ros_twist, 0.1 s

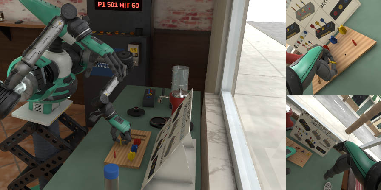R 403 -327 406, 0 0 -100, 100 0 0, 96, tips 15 -12 123, 21 106 124, 4 106 125, -13 107 122, -28 104 102. L 414 -125 18, 0 9 -100, -98 18 1, 0, tips 17 -35 106, 19 -55 107, 6 -44 73, -10 -40 66, -21 -39 59. Base. Camera 662 -1153 669, -14 92 -36, 99 16 2

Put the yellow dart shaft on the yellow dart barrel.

right_twist: {linear: {x: 0.000, y: 0.000, z: 0.000}, angular: {x: 0.00, y: 0.00, z: 0.00}}
right_gripper: {position: 0.096}
right_thumb: {thumb_x: 0.000, thumb_y: 0.000, thumb_z: 0.000}
right_index: {index_x: 0.000, index_y: 0.000, index_z: 0.000}
right_middle: {middle_x: 0.000, middle_y: 0.000, middle_z: 0.000}
right_ring: {ring_x: 0.000, ring_y: 0.000, ring_z: 0.000}
right_little: {little_x: 0.000, little_y: 0.000, little_z: 0.000}
left_twist: {linear: {x: 0.001, y: 0.000, z: 0.028}, angular: {x: 0.00, y: 0.00, z: 0.00}}
left_gripper: {position: 0.000}
left_thumb: {thumb_x: 0.000, thumb_y: 0.000, thumb_z: 0.000}
left_index: {index_x: 0.006, index_y: 0.012, index_z: -0.005}
left_middle: {middle_x: 0.000, middle_y: 0.000, middle_z: 0.000}
left_ring: {ring_x: 0.000, ring_y: 0.000, ring_z: 0.000}
left_little: {little_x: 0.000, little_y: 0.000, little_z: 0.000}
cmd_vel: {linear: {x: 0.000, y: 0.000}, angular: {z: 0.00}}
